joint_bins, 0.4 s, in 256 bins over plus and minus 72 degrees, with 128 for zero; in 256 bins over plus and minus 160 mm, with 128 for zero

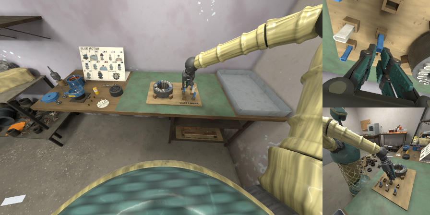R joints 130 33 31 104 -88 -42 71, 835 -246 107, 41 -5 -91, 13 99 0, 13. Torso joints 621. Base. Camera 129 -6 619, 68 -5 -74, -7 -100 0

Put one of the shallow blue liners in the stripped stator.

129 128 128 128 129 127 127 21 128 128 128 128
